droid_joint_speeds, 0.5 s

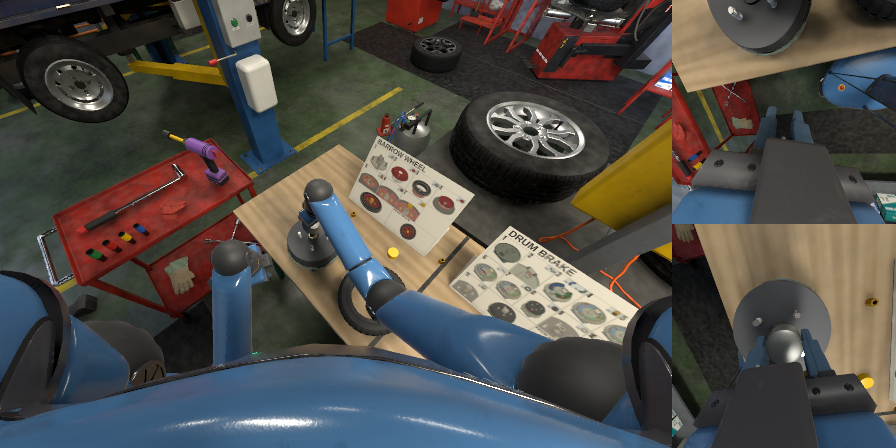R joints -33 27 80 2 -94 -10, 546 98 174, 16 16 -97, 68 -73 0, 48. L joints 2 -16 141 1 -110 -70, 355 221 219, 25 -1 -97, -90 -36 -23, 23. Torso joints 840. Base. Camera 99 3 892, 53 2 -85, 3 -100 0

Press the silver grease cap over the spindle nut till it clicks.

[-0.03, 0.01, -0.02, 0.01, 0.02, -0.02, 0.60, 0.01, 0.00, 0.00, 0.00, 0.00, 0.00, 0.75, 0.000, 0.000, 0.000, 0.000]
